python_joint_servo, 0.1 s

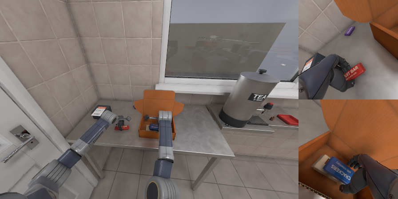R joints -49 53 53 67 -41 -65 0, 627 -18 46, 0 0 -100, 100 0 0, 67, tips 15 5 125, 21 87 126, 4 87 126, -12 88 122, -27 88 110. L joints 46 52 -68 76 30 -65 30, 618 273 20, -1 0 -100, -99 -12 1, 30, tips 15 -22 124, 21 -67 126, 4 -67 125, -13 -66 122, -27 -64 110. Torso joints 566. Base. Camera 123 11 626, 82 8 -56, 10 -100 0
right.servo_j([-0.856, 0.925, 0.918, 1.172, -0.712, -1.136, 0.008])
right.gripper.move(0.067)
right.move_thumb(0.015, 0.005, 0.125)
right.move_index(0.021, 0.087, 0.126)
right.move_middle(0.004, 0.087, 0.126)
right.move_ring(-0.012, 0.088, 0.122)
right.move_little(-0.027, 0.088, 0.110)
left.servo_j([0.797, 0.907, -1.194, 1.330, 0.528, -1.135, 0.522])
left.gripper.move(0.030)
left.move_thumb(0.015, -0.022, 0.124)
left.move_index(0.021, -0.067, 0.126)
left.move_middle(0.004, -0.067, 0.125)
left.move_ring(-0.013, -0.066, 0.122)
left.move_little(-0.027, -0.064, 0.110)
torso.move(0.566)
base.move(0.000, 0.000, 0.000)

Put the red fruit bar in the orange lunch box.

right.servo_j([-0.858, 0.933, 0.914, 1.187, -0.715, -1.155, 0.002])
right.move_thumb(0.014, 0.005, 0.125)
right.move_index(0.021, 0.087, 0.125)
right.move_middle(0.004, 0.088, 0.126)
right.move_little(-0.028, 0.090, 0.110)
left.servo_j([0.786, 0.939, -1.171, 1.370, 0.551, -1.185, 0.519])
left.gripper.move(0.015)
left.move_thumb(0.015, -0.043, 0.119)
left.move_index(0.021, -0.055, 0.122)
left.move_middle(0.004, -0.062, 0.124)
left.move_ring(-0.012, -0.063, 0.121)
